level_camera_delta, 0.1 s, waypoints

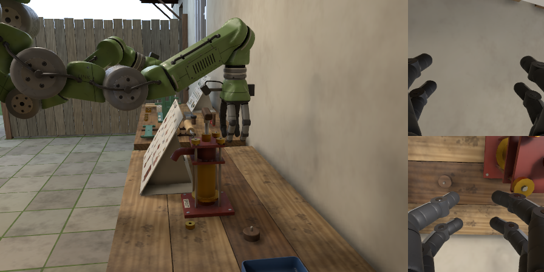R 80 226 880, 0 100 0, -19 0 98, 36, tips 18 -26 146, 18 26 146, -18 25 147, -18 -25 146. L -85 113 1192, 81 41 43, -47 0 88, 102, tips 19 59 146, 18 -59 147, -18 -59 147, -18 58 147. Base. Camera 482, 0 25 97, 100 0 0

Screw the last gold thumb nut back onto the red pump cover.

R490520474500466500501t500500500i500500500m500500500r500501499 L500499498500500500501t500500500i500500500m500500500r500500500 B500500500
